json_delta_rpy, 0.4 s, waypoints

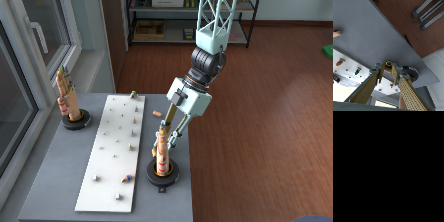R 761 -221 810, 42 32 -85, -61 79 0, 29. Base. Camera 741 404 1544, 1 -74 -67, -100 -2 1

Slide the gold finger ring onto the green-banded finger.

{"arm": {"position": {"x": 0.1, "y": 0.2, "z": -0.2}, "rotation": {"roll": -0.2, "pitch": 0.0, "yaw": 0.0}, "grip": 0.00}}
